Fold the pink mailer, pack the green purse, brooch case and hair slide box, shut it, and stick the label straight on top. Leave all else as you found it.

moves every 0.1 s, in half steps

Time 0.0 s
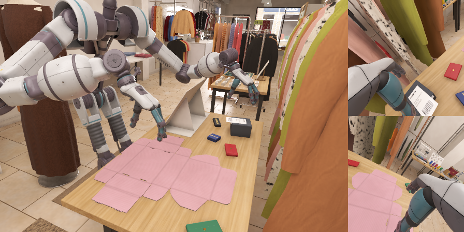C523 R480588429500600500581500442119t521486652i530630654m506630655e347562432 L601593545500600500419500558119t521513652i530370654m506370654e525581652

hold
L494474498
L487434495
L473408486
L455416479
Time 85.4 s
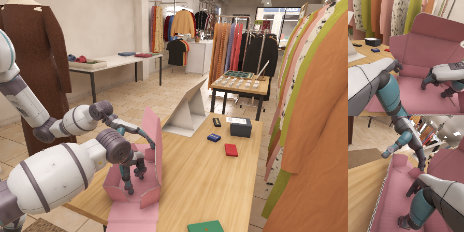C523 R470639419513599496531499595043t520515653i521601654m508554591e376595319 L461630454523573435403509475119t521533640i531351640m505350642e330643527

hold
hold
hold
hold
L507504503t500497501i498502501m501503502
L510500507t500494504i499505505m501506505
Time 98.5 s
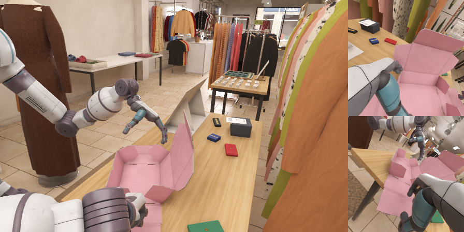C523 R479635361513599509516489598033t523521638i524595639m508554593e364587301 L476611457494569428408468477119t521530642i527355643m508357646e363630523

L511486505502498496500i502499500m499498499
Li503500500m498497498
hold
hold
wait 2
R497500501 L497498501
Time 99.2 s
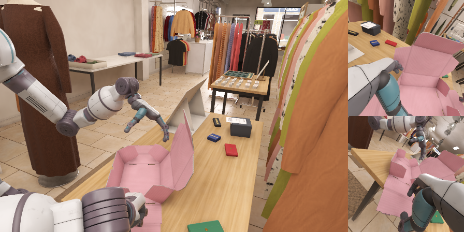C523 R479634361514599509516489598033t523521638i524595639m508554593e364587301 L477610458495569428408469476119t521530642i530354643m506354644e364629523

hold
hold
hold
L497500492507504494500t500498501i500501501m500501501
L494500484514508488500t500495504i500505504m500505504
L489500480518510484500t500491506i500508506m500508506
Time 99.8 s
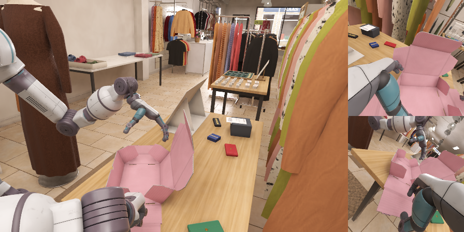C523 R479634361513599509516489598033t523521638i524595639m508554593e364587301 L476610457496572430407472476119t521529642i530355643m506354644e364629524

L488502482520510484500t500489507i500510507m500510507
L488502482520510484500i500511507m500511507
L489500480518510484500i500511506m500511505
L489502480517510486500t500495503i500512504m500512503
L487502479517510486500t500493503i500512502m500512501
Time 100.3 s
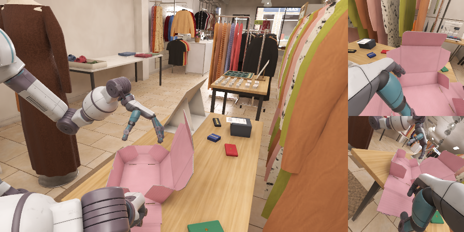C523 R479634361513599509516489598033t523521638i524595639m508554593e364587301 L473611453501582443402489481119t521518650i530370653m506370654e363628526

L489500480519510486500t500490503i500509501m500511500
L489502480520510484500t500489502i500508500m500510500
L491504481517510486500t500491501i500509500m500510500
L491514481514510487500t500492500i500509500m500505500
L493540480510506491500t500492500i500504500m500505500
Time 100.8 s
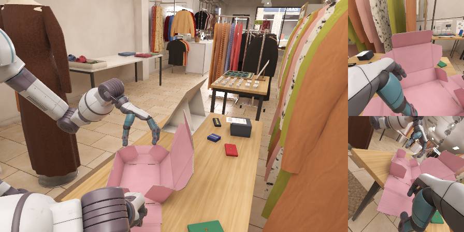C523 R479634361514599509516489598033t523521638i524595639m508554593e364587301 L471612448508590457401503489097t521504653i530386655m506387654e363627528

L497570477t500491500i500503500
L500590474t500493501i500505500m500505500
L502592475500500500500t500501500i500501500m500501500
L501582483t500499500e469520496
L500570489t500493500i500504500m500502500
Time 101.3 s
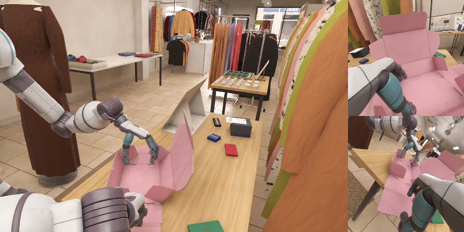C523 R479635361513599509516489598033t523521638i524595639m508554593e364587301 L471632442509591460401506492085t521496654i530391655m506391654e356633526

L500556496t501480500i500513500m500507500
L499546497t500501500i500499500m499500500
L500526500t500505499
Lt499511499m500495500
Lt498511499
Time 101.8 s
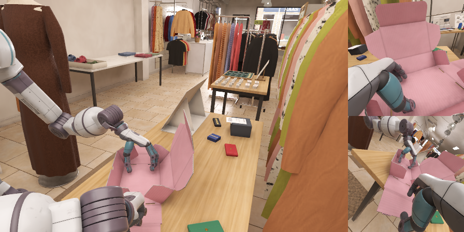C523 R478634361514599509516489598033t523521638i524595639m508554593e364587301 L471639442510591460401507492074t524486653i530391655m506394654e353634525

Lt497512499m500495501
Lt496513499m499494501
Lt496513499
R503502499501496503500 Lt495511499m499494501
R503510493509476510500 L498518499t495510499m499494501
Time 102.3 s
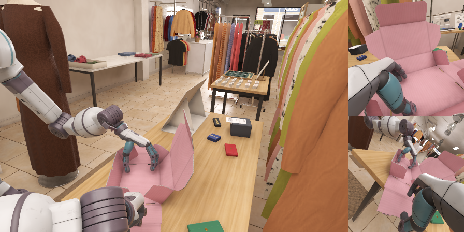C523 R478634361513599509515489598033t523521638i524595639m508554593e364587301 L471639442510591460401507491083t523494653i530390655m506391654e353635525

R501518487518456519500
R502524486525444524500 L500520500t495507499
R504526486525446524500 Lt496503500m499498501
R503532493523458518500 Lt498494501i500503500m500502500
R502540501518474514500 Lt499487501i500507500m500504500
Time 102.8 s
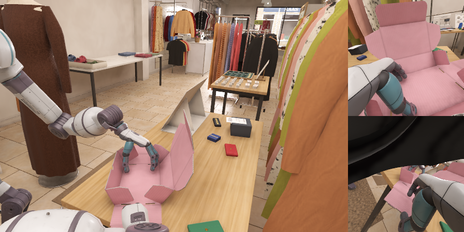C523 R478639359491595529479470593033t523521638i524595639m508554593e384586319 L471639442510591460401507491085t523496653i530391655m506391654e353635525

R499536513509488508500 Lt499482500i500509500m500505500
R500522522505496504500 Lt498484500
R499506528 Lt498489500i500502500m499504500
R499494528496500500500 Lt497497500i500497500m499503500
R500478522488500497500 Lt497500500i500496500m499502500
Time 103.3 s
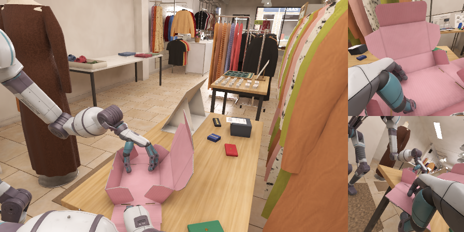C523 R477643364486593533475465590033t523521638i524595639m508554593e387587325 L471639442510591460401507492072t525487654i530398655m507390654e352635526

R501464509485500496500t501500500e487484469 Lt497502500i500495500
R503452499486500496500 Lt497503500m499501501
R503446499490500498500 Lt497503500i500497500
R502446505498500499500t500501500 Lt497504500
R503444514504500500500 Li500498500
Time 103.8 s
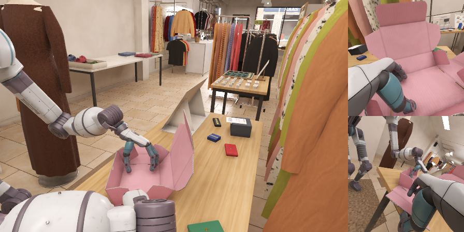C523 R477632365488597523475475593034t524521638i524595639m508554593e385583319 L471639442510591460401507492075t525488654i530393655m507391654e352634526

R501442524508500501500
R501436533509500504500 Lt497504500
R501434544511502505500e503492499 Lm499499501
R500438552510504502500t500501499e502494496 Lt497505500
R496446561506506501500
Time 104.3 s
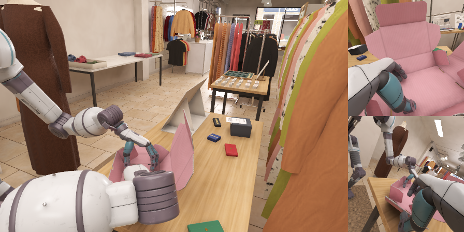C523 R476617373487595530476468592034t524521638i524595639m508554593e385582318 L471639442510591460401507492076t525488654i530392655m507391654e353635526

R495452567503506499500 Li500499500
R496462575499508497500 Lm499499500
R497470579495510496500
R497480584493516495500e496506498
R497486577493518495500
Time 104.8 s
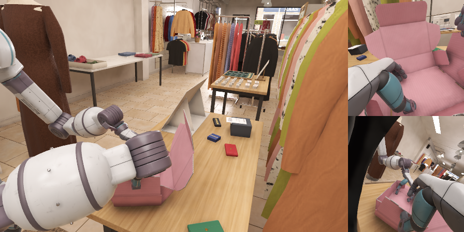C523 R475606391491595529482470594033t524521637i524595639m508554593e385583319 L471639442510591460401507492076t525488654i530391655m507391654e353635525

R499494548497512497500
hold
Rt499500501
hold
hold
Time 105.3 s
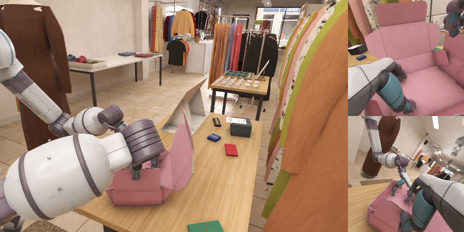C523 R474605399495596528488472595033t523521638i524595639m508554593e384583318 L471639442510591460401507492076t525488654i530391655m507391654e353635526

R502502501
hold
R504504500
Rt501501500
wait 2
R502508501498504499500i500498497
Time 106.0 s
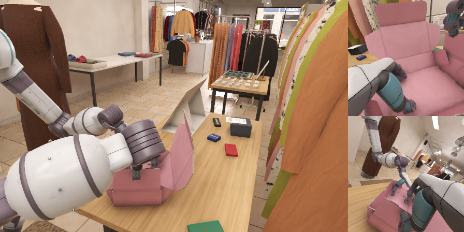C523 R475605399495596528488472595033t523521638i524595639m508554593e385584319 L471639442510591460401507492076t525488654i530391655m507391654e353635526

R503512499498506499500i501495496
R503516499498508499500
R504514500498508499500i501496498
R501512507498506499500i501496500
R502508516i501495500
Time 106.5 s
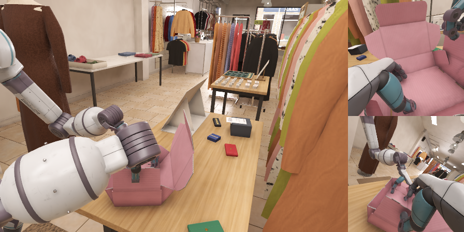C523 R475608400498597526493474596030t523521638i525588635m508554593e383585317 L471639442509591460401507492077t525488654i530391655m506391654e353635526

R501506522i500495500
R501504524i500495500
R500504522498500499500i501495500
R500506520i501495500
R501506518i501495500
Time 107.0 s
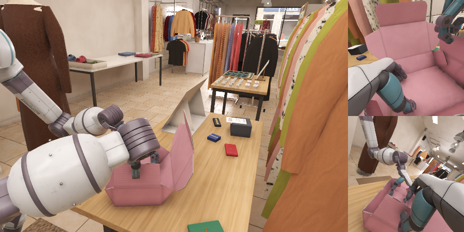C523 R474609405498597525493475597026t523521638i526581635m508554593e384586319 L471639442509591460401507492076t525488654i530391655m506391654e353635526

R502508516498500499500i500495500
R502508512i500495500
R503506508498500499500i500495500
R503506503497500501500i501495500
R503506499497500501500i501495500
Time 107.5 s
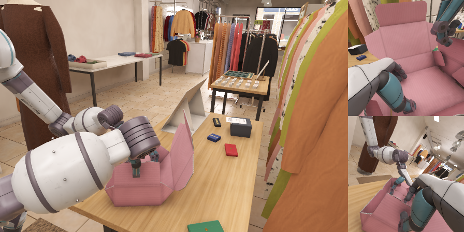C523 R475610407499597523493477597022t524522638i527574635m508554593e384586320 L471639442509591460401507492076t525488654i530391655m506391654e353635526

R503504493497500501500i501495500
R503504488496500500500i501495500
R503502484496500500500i500495500
R503502484496500500500t500501498i500500499
Rt500504498i500499498m500500498
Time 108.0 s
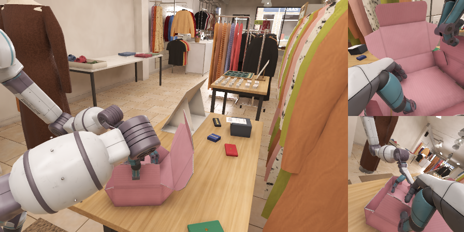C523 R475610404498598520493480598018t524522637i528568635m509554593e384585319 L471639442509591460401507492077t525488654i530391655m506391654e353635526

R502502496498500499500m500500497
Rt500505497i500497499m500500496
Rt500504498m500500496
Rt501506496i501494499m500500496
Rt501506497m500500496
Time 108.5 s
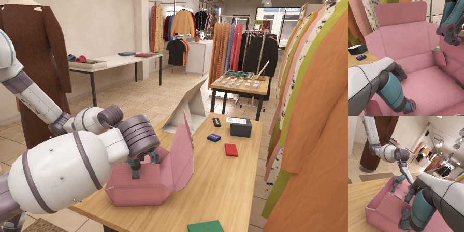C523 R475610403499598519493481598009t524529634i528563633m509554587e384585319 L471639442509591460401507492077t525488654i530391655m506391654e353635526

Ri501495499
Rt500505499i500496499m500500498
Rt500504499i501496499
Rt500505499
Rt500504499
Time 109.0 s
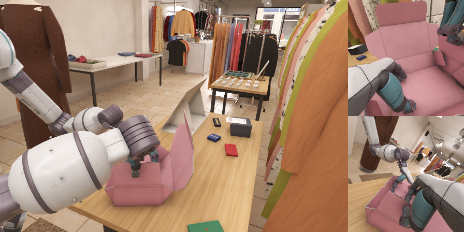C523 R475610403499598519493481598002t525534633i529559633m509554584e384585319 L471639442509591460401507492077t525488654i530391655m506391654e353635526

Rt500505498i500497498m500500499
Rt500505498i500496497
Rt500505498i500495497
Rt500505498i501494497m500501498
Rt500505497i501493496
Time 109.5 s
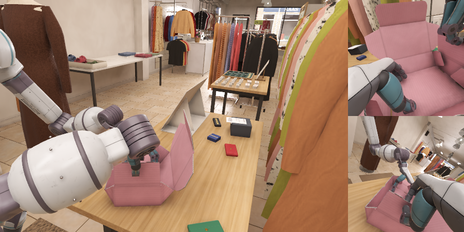C523 R475610403499598519493481598000t525537633i529560634m509555582e384584319 L471639442509591460401507492077t525488654i530391655m506391654e353635526

Rt500506497m500501498
R503508514494500499500i501492495m500500498
R501520539478500500500e524482519
R500532561470498498500
R501538570474498500500t500506497i500491494m500500499
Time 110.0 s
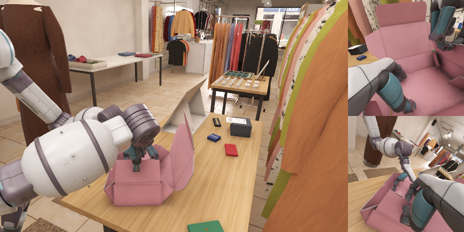C523 R474613411500600504493496600001t525538633i529562635m509555580e388582322 L471639442510591460401507492076t525488654i530391655m506391654e353634525

R500536556485500500500
R502524531496500500500
R504510495504498500500
R507502459511498500500t500505498i501486490m500501499
R508508430513500501500
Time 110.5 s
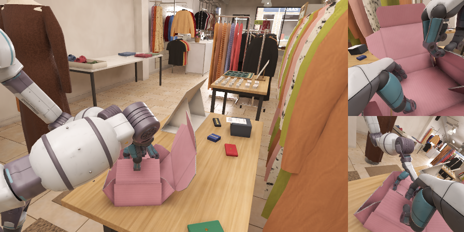C523 R474614411501600502493498600000t525540630i528564636m509556579e390582325 L471639442510591459401507492076t525487654i530391655m507391654e352634525

R510522415512500503500
R511536413512498503500t500504500i502488492e470508463
R509540419511498505500
R508522425
R508490431506500502500
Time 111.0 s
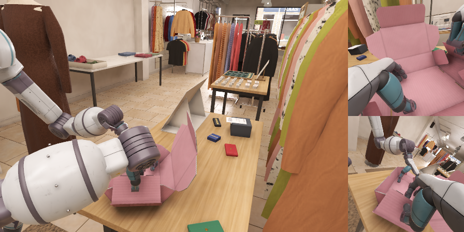C523 R476618393499600509493491599000t525541629i530564637m509556579e383583316 L471639442510591460401507492077t525488654i530391655m506391654e353635526

R506474444
R504482469
R503498493500498500500i500492494
R502504501t501507498i500493495
hold
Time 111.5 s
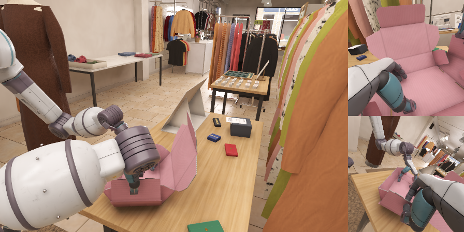C523 R476614386500599510493490599000t525540631i529559634m509556579e381581313 L471639442510591460401507492077t525488654i530391655m506391654e353635526

Ri501494496
Rt501503503i499500504
Rt500491514i495521518m500499504
Rt498469522i495546522m500498509
Rt497451518i494560514m500500509
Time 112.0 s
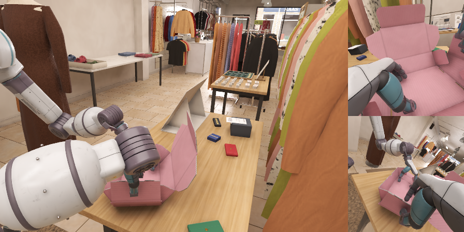C523 R476615386499599510493490599016t525531645i525580652m509555582e381581313 L471639442510591460401507492077t525488654i530391655m506391654e353635526

Rt496460508i497550501m500499510
Rt499474499i498527496
Rt499489497
Rm500500502
hold
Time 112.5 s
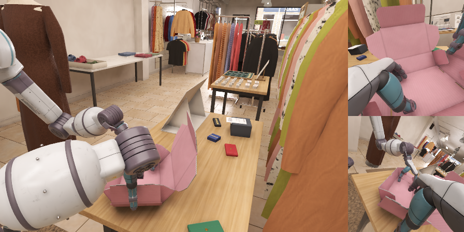C523 R476615386499599511493489599084t522487652i522630653m509554592e381581313 L471639442510591460401507492077t525488654i530391655m506391654e353635525

Rt500499500
hold
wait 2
R503460499t500508502i500498501 L498484499t497506499i500498499m499498500
R504420502t500511502i500495502 L498448499t494519498i500486497m499485498
R502400516t500514501i500492502e520458498 L499412506t497532493i500471491m500474494
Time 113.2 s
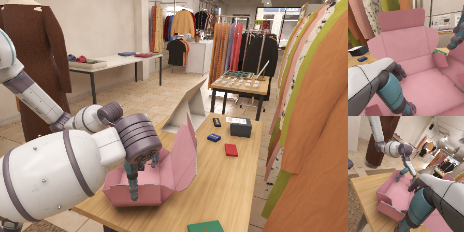C523 R477607386500599511493489599078t522492653i522628653m509554593e383578313 L471635442509591460401506491087t522495653i530388654m506388654e354634525

R495418537t500512500i500490501e523466508 L498400514t500538488i500465488m500463488
R494448571t500510500i500490500e527484524 L498398530t504526490i500473488
R494482602500502500500t500509500i500493499e527506538 L501398539498500504500t500515492m500484493
R492524605496510498500t500510500i500493499e515522530 L507414549487492516500t499506496m500495497
R492554586494520493500t499511500i499492500e496530514 L517432553473484532500
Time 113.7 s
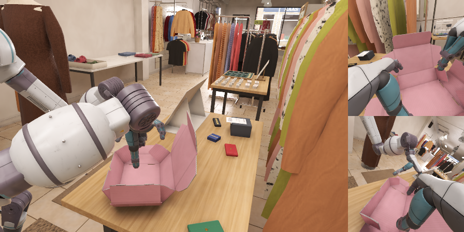C523 R475597405500600509495491599054t522509653i522612655m509554593e389576318 L471611449507590457401503489119t522533641i530351640m506351642e364627528

R489592556491528490500t499510500i499490500e474542495 L522456555463478545500
R488620534490532487500t500509500i500489500 L526476557459476550500
R488638523490534487500t500501500i500489500 L525502559458474552500
R490636519492530488500t500501500i500496500 L525516554460474548500
R491618516495522491500t500502500i500496500 L515516537473482532500
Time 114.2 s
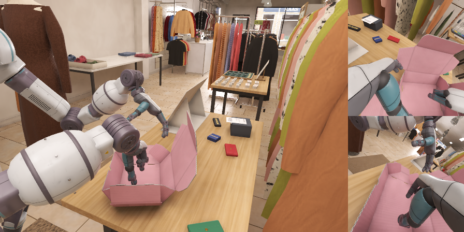C523 R473625414510600499521499598037t521518654i521597655m509554593e381588317 L476605462486568428413457476119t521534640i530351640m506350641e370625522

R494594508496514494500i500497500 L505508513
R497566503t500502500i500496500e484522502
R498550499t501512498i502485498m500500497e489512500
R499530497t500501500i500497500m500500499
Ri500502500m500500501
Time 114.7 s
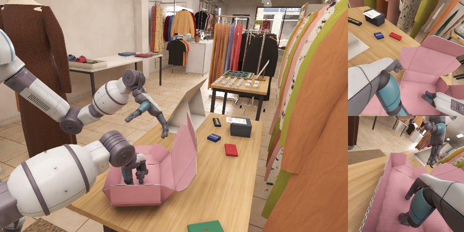C523 R472639415513599497527500596028t521522653i522588654m509554591e377593318 L476605463485563424416451476119t521534640i530351640m506350641e370625522

Ri499507500m500500502
Ri499508500
Ri499508501
hold
Rt501499500
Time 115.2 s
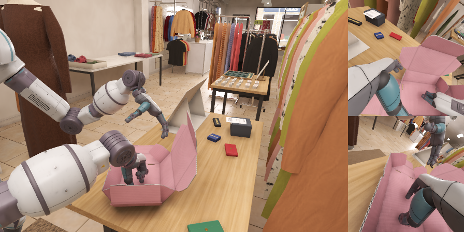C523 R472639415513599497527500596031t521522653i522593654m509554593e377593318 L476605464485564424416451475119t521534640i530351640m506350641e370625522

Ri499506501 L506504501
hold
hold
Ri499507500
hold
hold
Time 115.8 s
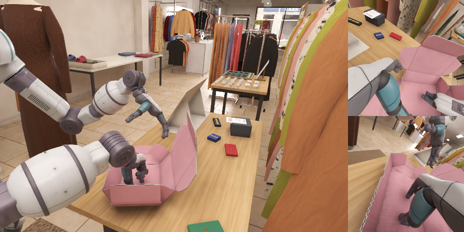C523 R472639415513599497527500596032t521522653i521595654m509554593e377593318 L476606464485564424416451475119t521534640i530351640m506350641e370625522

R503522499t501498501 L503520482499500502500t500499500
R503524499 L503536467t500496502i500502501m500501501
Rt501499501 L498540458t500499500i500500501
Rt501504500i501497500m500500499 L492530462t500497502i500501501
Rt501510499i501491500m500500496 L482524466502500494500t500493504i500504502m500503501
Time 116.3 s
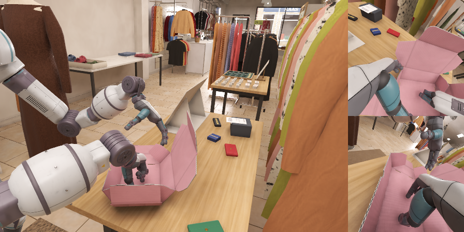C523 R472639416513599496527500596033t521521653i521596654m509554593e377593318 L475612457485563424417450476119t521532641i530351641m506351642e368628518

Rt501516497i502485498 L473522471505500489500t500501499i500501500m500500501
Ri502485498m500500496 L465522476505500483500
R500524496t501510498m500500496 L458522480507500479500m500499500
Rt501499501i501494500m500500496 L455528487506500476500t500502499i499499500
Rt500495501i500497500m500500496 L454530491506500476500i499499500e423532522
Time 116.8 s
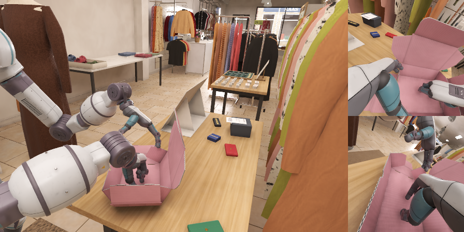C523 R473639416513599498527498596017t521534651i522590654m509554587e377594318 L468616452494568427411464473119t521531641i531352641m505350642e355635519

Rt500493502i500499501m500500496 L457534493507500475500m501501500
Rt500491502i500500501 L466536494507500473500i498499500
Rt500490502i500501501m500500499 L480538496508500471500m501502500
Ri500502500m500500502 L491536496509500469500
Rt501491501i500502500m500500503 L497536497510500465500i498500500
